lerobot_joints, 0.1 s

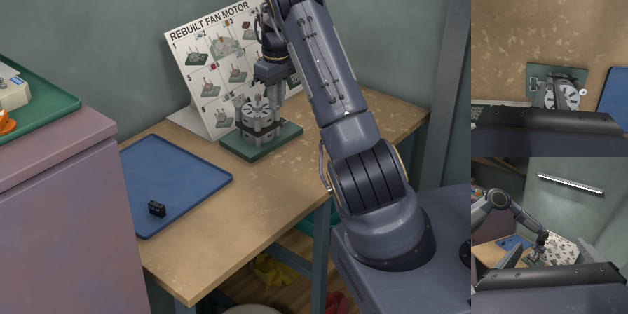R joints 11 -26 5 119 71 62 62, 348 -121 489, 55 83 -7, 78 -48 39, 110. L joints -9 42 -8 79 -17 62 -139, 554 204 114, 0 1 -100, -49 87 1, 16. Torso joints 569. Base. Camera -668 588 857, 80 -18 -58, -25 -97 -5
{"right_j1.pos": 10.7, "right_j2.pos": -25.7, "right_j3.pos": 4.7, "right_j4.pos": 119.2, "right_j5.pos": 70.5, "right_j6.pos": 61.5, "right_j7.pos": 62.4, "right_grip.pos": 100, "left_j1.pos": -8.6, "left_j2.pos": 42.3, "left_j3.pos": -7.8, "left_j4.pos": 78.7, "left_j5.pos": -17.4, "left_j6.pos": 61.5, "left_j7.pos": -139.3, "left_grip.pos": 14, "t1.pos": 569.3, "forward.pos": 0.0, "left.pos": 0.0, "turn_left.pos": 0.0}

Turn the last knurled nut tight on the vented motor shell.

{"right_j1.pos": 10.7, "right_j2.pos": -25.7, "right_j3.pos": 4.7, "right_j4.pos": 119.2, "right_j5.pos": 70.5, "right_j6.pos": 61.5, "right_j7.pos": 62.4, "right_grip.pos": 100, "left_j1.pos": -6.5, "left_j2.pos": 41.9, "left_j3.pos": -4.6, "left_j4.pos": 79.0, "left_j5.pos": -19.5, "left_j6.pos": 61.3, "left_j7.pos": -150.1, "left_grip.pos": 28, "t1.pos": 569.3, "forward.pos": 0.0, "left.pos": 0.1, "turn_left.pos": 0.0}
